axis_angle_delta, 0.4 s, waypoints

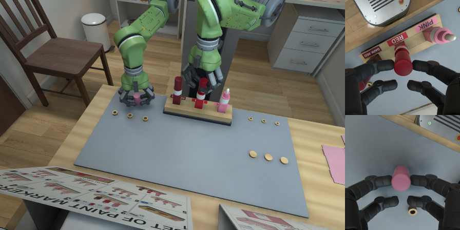R 409 -232 770, 0 0 -100, -40 92 0, 22, tips 19 -21 129, 18 18 129, -18 14 128, -18 -14 128. L 398 -8 892, 0 3 -100, 46 89 3, 23, tips 18 20 131, 18 -19 130, -18 -15 130, -18 16 130. Base. Camera 913 -11 1326, -65 -11 -76, -21 98 4

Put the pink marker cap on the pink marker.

right gripper: 0.7; thumb: 0.0 0.6 -0.1; index: 0.0 -0.8 -0.2; middle: 0.0 -0.4 0.0; ring: 0.0 0.5 -0.1
left position: 0.0 0.0 -1.0; gripper: 2.2; thumb: 0.0 0.0 -0.1; middle: 0.0 0.0 0.0; ring: 0.0 0.0 0.0
base: 0.0 0.0 0.0
